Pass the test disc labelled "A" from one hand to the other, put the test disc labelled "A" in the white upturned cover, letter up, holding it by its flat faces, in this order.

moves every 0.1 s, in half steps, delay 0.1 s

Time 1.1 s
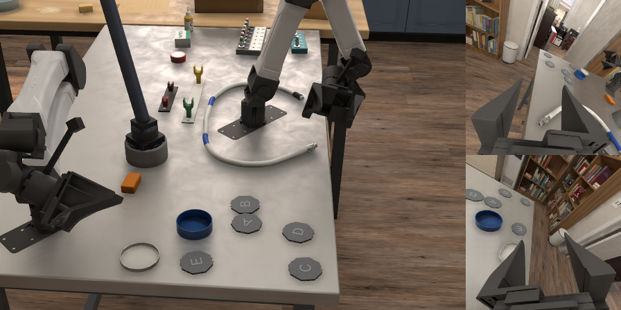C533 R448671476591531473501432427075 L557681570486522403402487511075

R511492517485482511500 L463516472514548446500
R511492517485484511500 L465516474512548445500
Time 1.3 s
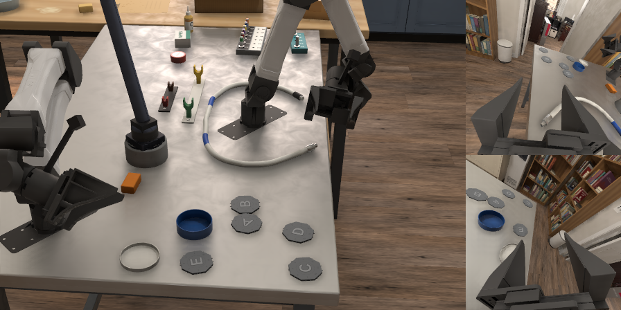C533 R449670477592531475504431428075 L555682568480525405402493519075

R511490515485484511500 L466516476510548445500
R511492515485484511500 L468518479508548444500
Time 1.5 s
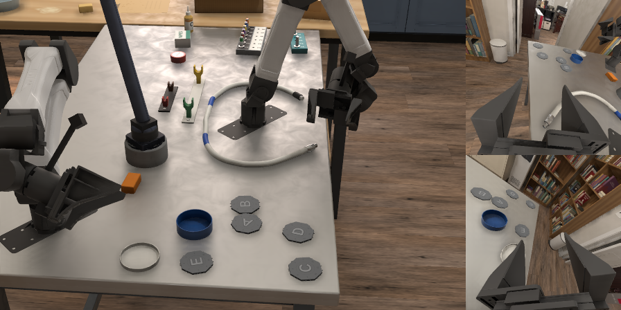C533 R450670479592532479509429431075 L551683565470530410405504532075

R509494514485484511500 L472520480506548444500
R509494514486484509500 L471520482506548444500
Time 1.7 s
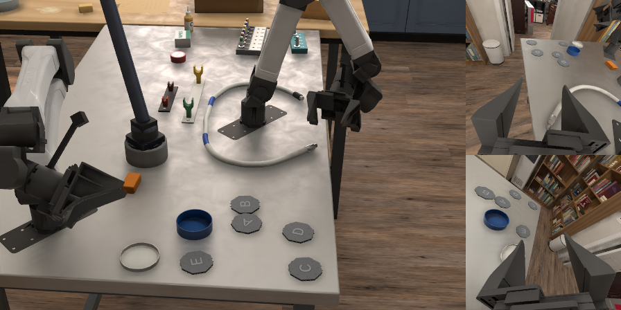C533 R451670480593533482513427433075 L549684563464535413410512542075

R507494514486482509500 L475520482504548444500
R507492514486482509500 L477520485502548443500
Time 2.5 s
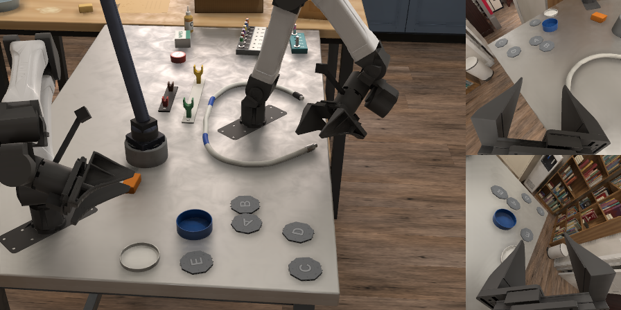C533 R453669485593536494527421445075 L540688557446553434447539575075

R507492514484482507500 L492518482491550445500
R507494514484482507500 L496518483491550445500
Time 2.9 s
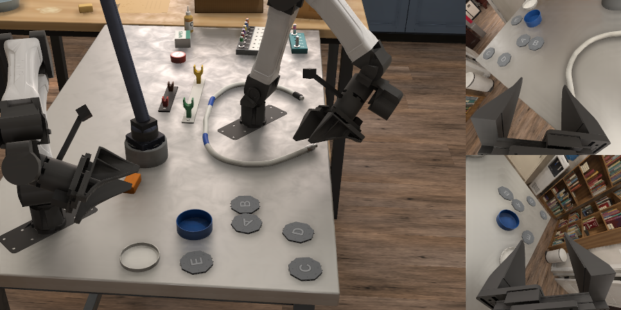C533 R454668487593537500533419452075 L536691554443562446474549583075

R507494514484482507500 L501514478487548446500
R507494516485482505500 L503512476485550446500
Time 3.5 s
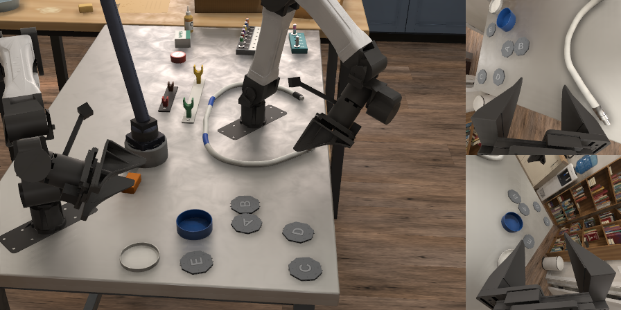C533 R456667491591539509540416463075 L532694550446574460516556581075

R508494512485480505500 L506506462478548448500
R508494512483480504500 L509502457478548448500
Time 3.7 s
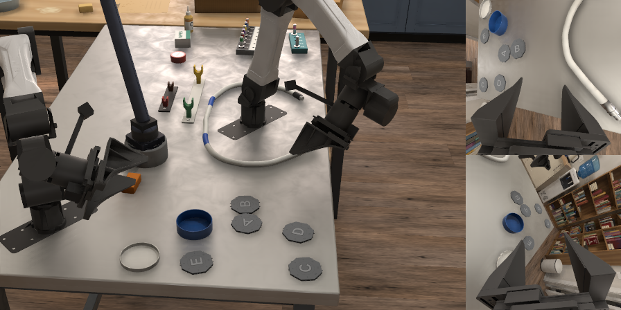C533 R457667492591540513542415467075 L531695548448578464530556577075

R507494514483482504500 L510500453476550448500
R507496514483482503500 L511496449474550449500
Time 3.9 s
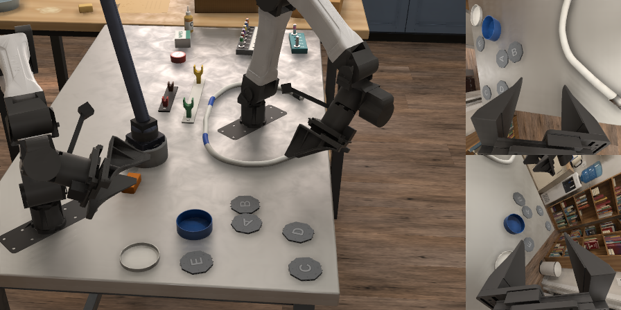C533 R457667493590541516544415472075 L530696546451581467543556571075

R507496514485482503500 L509494447474548449500
R508496512485482503500 L507492446474548451500
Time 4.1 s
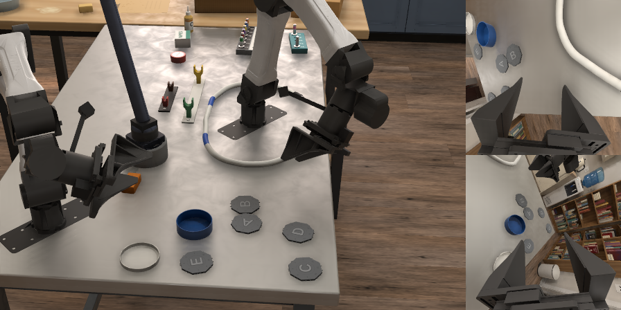C533 R458667495589541519545414476075 L529697543455583469556554563075

R508496512483480503500 L506490444472548451500
R508496512483480503500 L502486441472548451500
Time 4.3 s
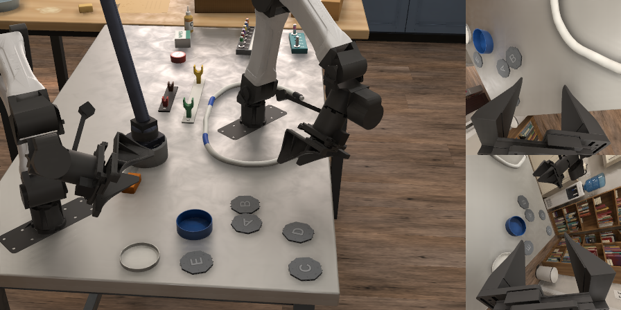C533 R458667495588542521546414479075 L528697541457585470564552557075

R508498512483480503500 L501484437469548453500
R510498512483482503500 L499482430467548452500
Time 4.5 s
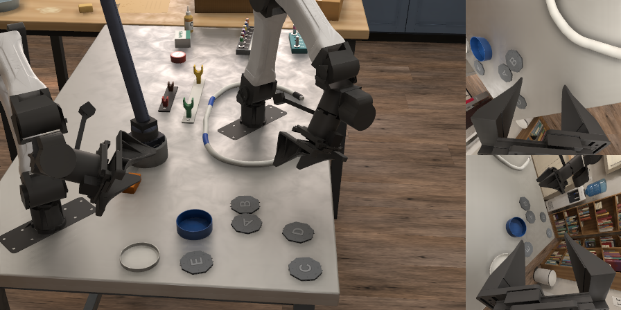C533 R459667497587543525547413485075 L526697537462588471576547544075

R510498512483482503500 L495480425465546454500
R510500510484482501500 L492476423465546454500
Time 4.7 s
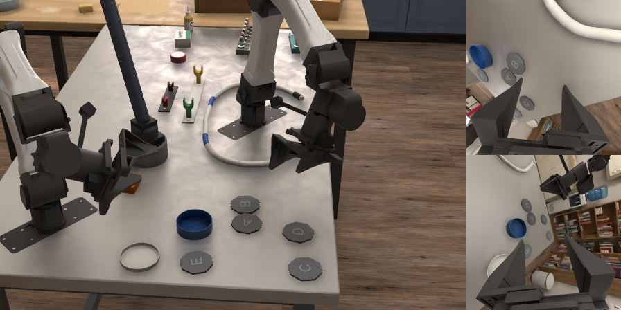C533 R460667498586544528548413489075 L524697534466589471584543533075

R513498507482482500500 L488472420463546453500
R513498507480482498500 L485470417463546455500
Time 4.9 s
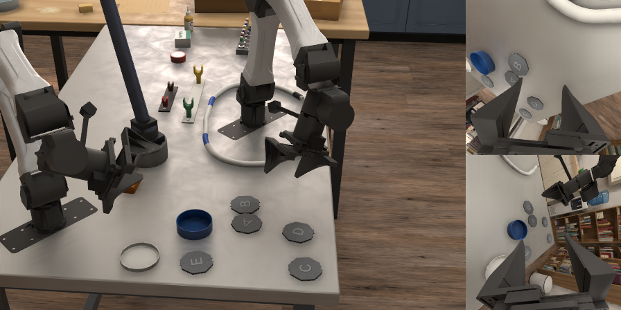C533 R460667499585544530548413492075 L522698531469590470589539524075

R513498505480484498500 L480468412460546457500
R514496503478484495500 L474468409460546457500
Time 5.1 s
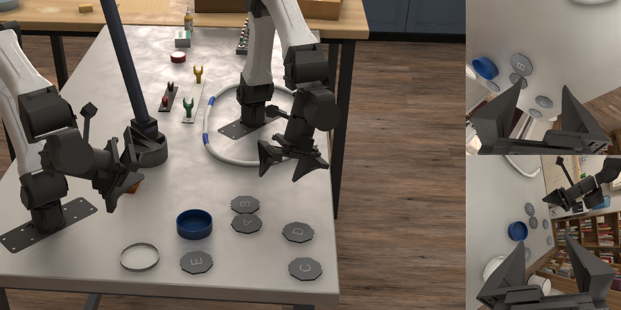C533 R461668501583545533549413497075 L519697526474591468595530508075

R515496499478486495500 L467474407460546459500
R515496495479488493500 L458482407460546459500
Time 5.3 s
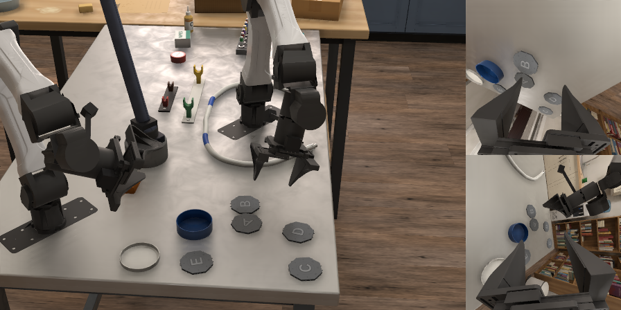C533 R461668502581546536549413500075 L516696521477591465597523496075

R516494493481490494500 L457502413465542462500
R516496491481492494500 L461528424473536466500
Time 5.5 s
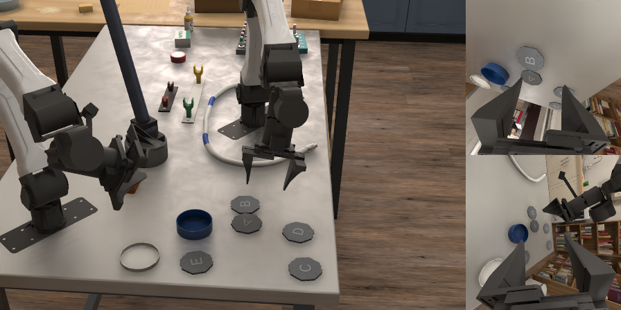C533 R462668503580547537549413504075 L511696516480590460597515483075

R514494491483492494500 L472546439481528473500
R514494491 L486554458490518479500
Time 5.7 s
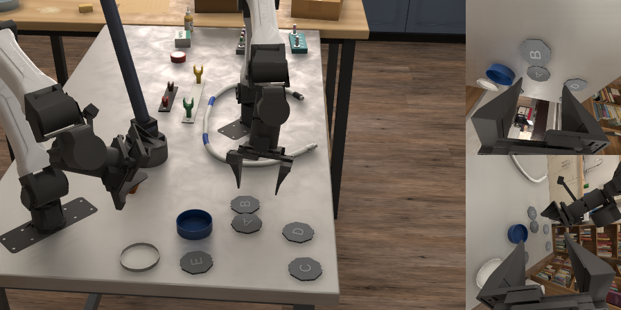C533 R462668503580547538549413506075 L507696512482588456596507474075

L501550478
L506538491
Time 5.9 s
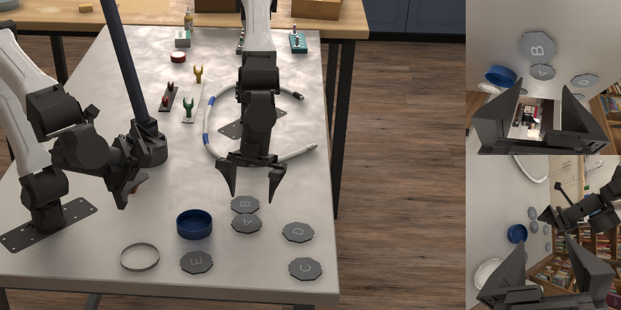C533 R462669503579547538548413507075 L505699509483588455595503469075

L507530495
L505526497
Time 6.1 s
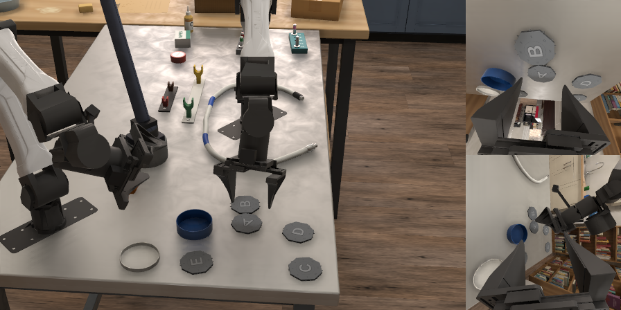C533 R462669503579547538548413508075 L506700508484587454595501469075

hold
hold
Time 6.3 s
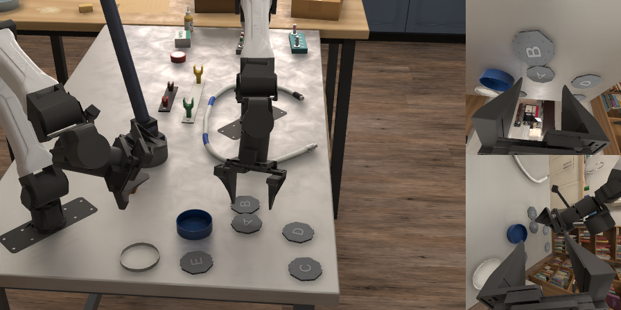C533 R462669503579547538548413508075 L506700508484587453595500469075

L500524500503504497500
L490522490498506502500
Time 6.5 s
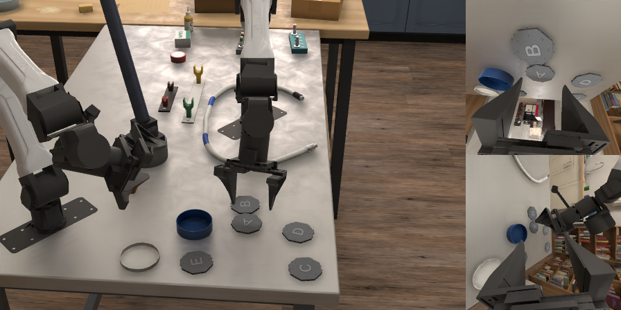C533 R462669503579547538548413508075 L506700507485587453595500469075

L478524477492510507500
L474536470490512508500
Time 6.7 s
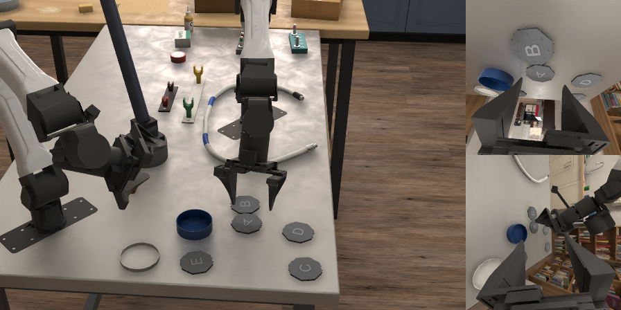C533 R462669503579547538548413508075 L506701507484586452595500468075

L469552471
L471564482
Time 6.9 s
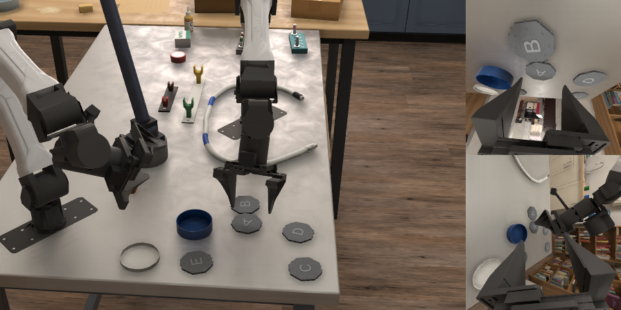C533 R462669503579547538548413508075 L504702504482584450594500467075

L477568493501510504500
L484558501
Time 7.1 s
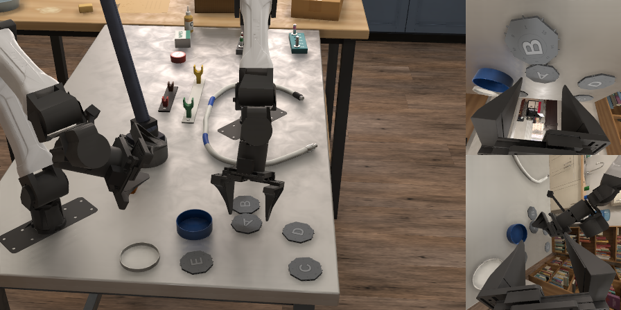C533 R462669503579547538548413508075 L503706503481584450594501466075

L487544503503506503500
L489532502502506502500
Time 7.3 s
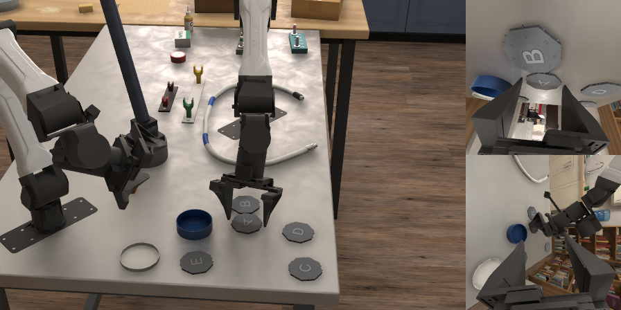C533 R462669503579547538548413508075 L503708503480585451594501465075

hold
hold
L491532502502504502494
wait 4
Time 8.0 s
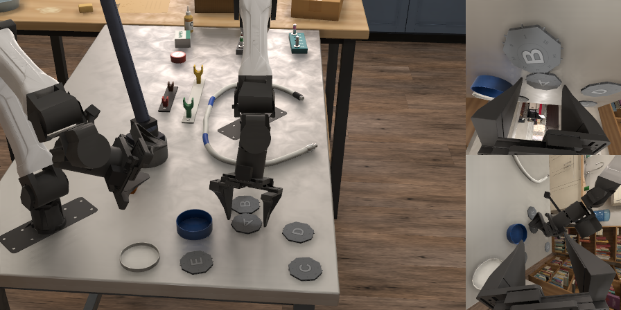C533 R462669503579547538548413508075 L503708503480585450594502465075

hold
L493532503502504500494
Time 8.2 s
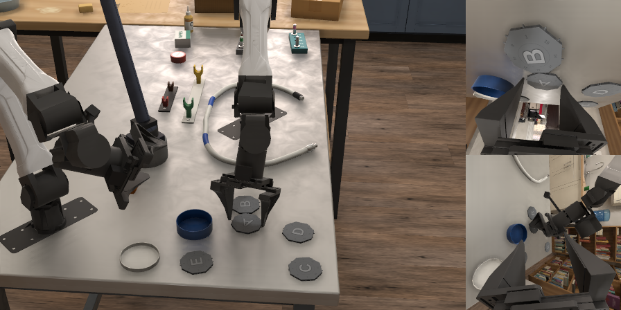C533 R462669503579547538548413508075 L502708503480584450594502465069

hold
L493532505504504501494
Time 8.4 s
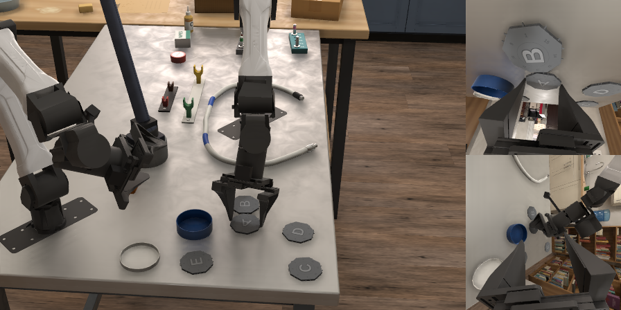C533 R462669503579547538548413508075 L502708503479584450594502465063

hold
hold
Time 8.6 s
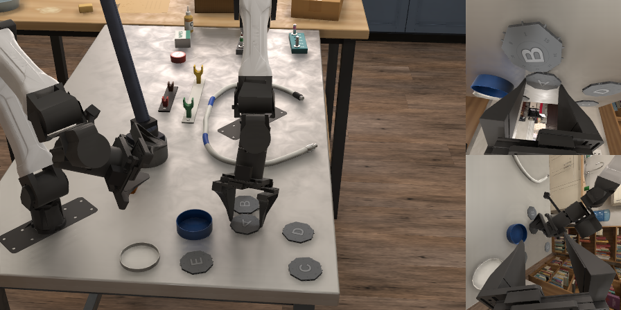C533 R462669503579547538548413508075 L502708503479584449593502465061

hold
L494532507504504501494
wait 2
R510494492489496494461 L494514507
R509494494487494493500 L495492505
R515494499485490493500 L492456498500506502500
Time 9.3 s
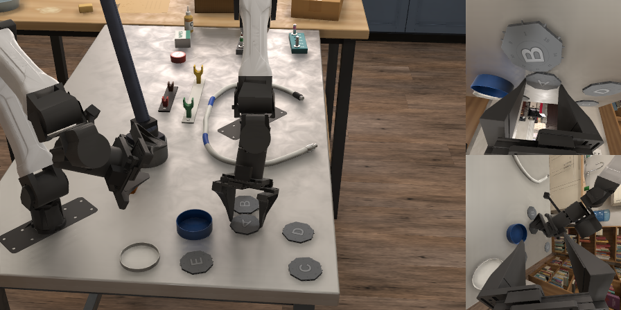C533 R463669503579547538548413508054 L502708503479584449593502465061

R518494502485488493500 L487414495493512505500
R523494507484484490500 L476376499486522509500
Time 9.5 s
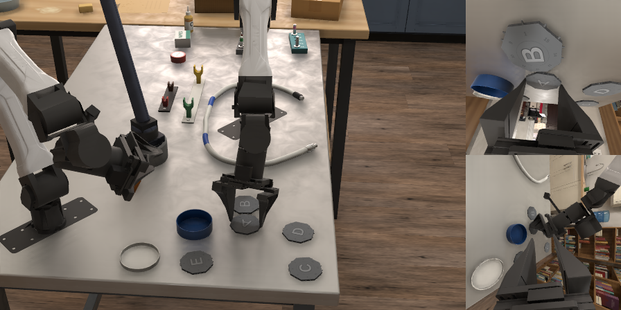C533 R463669504579547539547412510036 L502707503479584451593502465061

R529494510482482490500 L463350509477532513500
R537496518480480490500 L455354531473544519500
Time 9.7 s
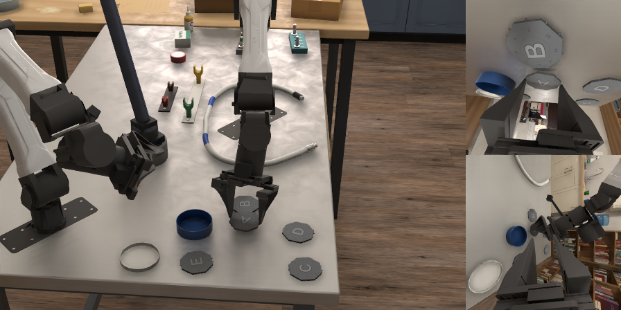C533 R463669506578547542547412512036 L502702503477583450592503462061

R544498524482480490500 L446380550473550521500
R546502524486484491500 L445412558475554521500
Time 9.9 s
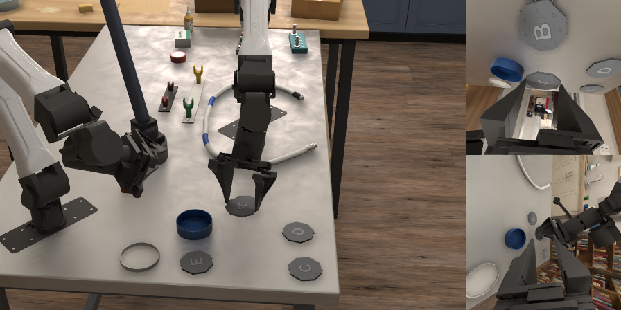C533 R465669508575547546544412517036 L499690504470578446589503454061

R545506520489490494500 L443440557473556519500
R540508515 L446460560473556519500
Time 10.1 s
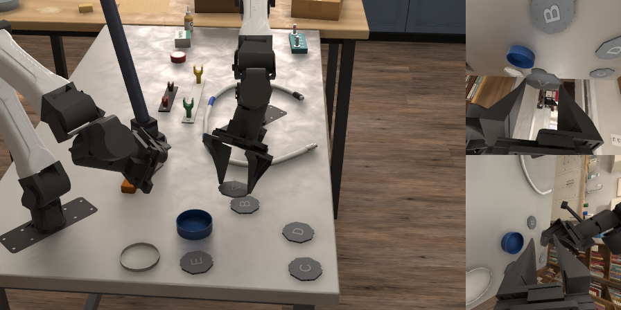C533 R467670511573547549542412522036 L496683506460572443583502444061

R532512511 L448464552470554518500
R525514507496504499500 L449458546463554519500
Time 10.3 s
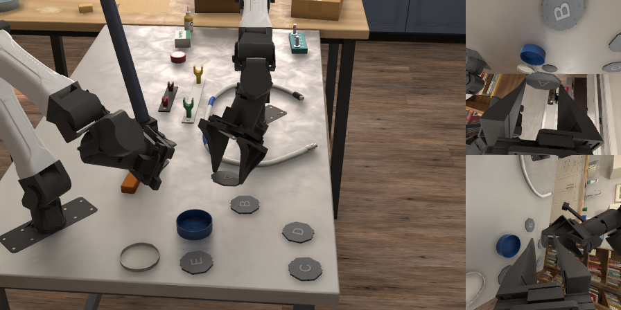C533 R469670513573547550540412525036 L492682511451569446576503435061

R519518506 L452450541457552519500
R513518505 L456450536455548517500
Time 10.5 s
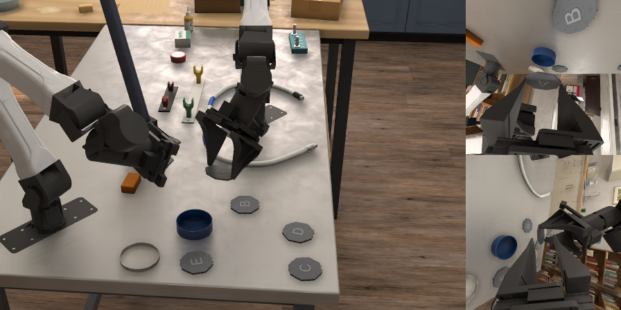C533 R471670514573547550539412526036 L489680515443564449569503427061

R512518502501504504500 L460454532458542516500
R510516502 L468464524465534513500
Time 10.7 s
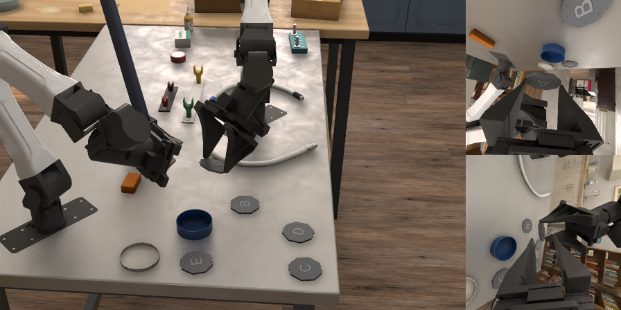C533 R471670514573547550539412526036 L487678518435557450561499421061

R508516502 L476472515471526510500
hold
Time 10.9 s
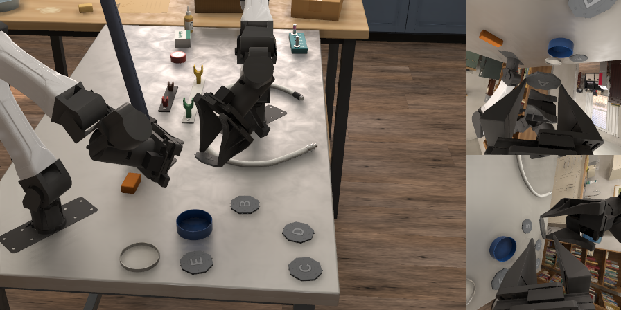C533 R472671514573547549539412525036 L484676520430552451555496417061

R505516503 L491482504483514504500
hold
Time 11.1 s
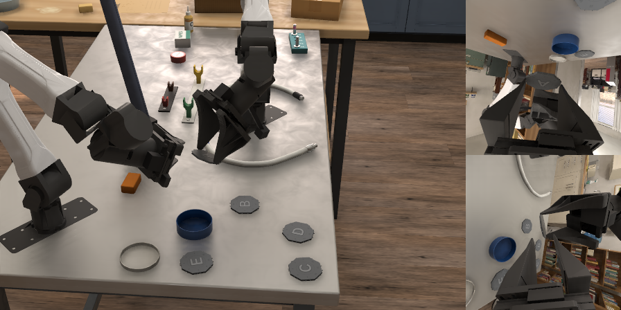C533 R472671515573547549539412525036 L483676520428550452552494415061

hold
hold
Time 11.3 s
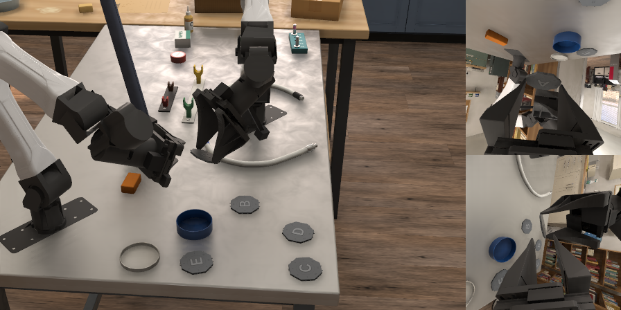C533 R472671515573547549539412525036 L483675521427549453551493414061

hold
R525516499502504500500
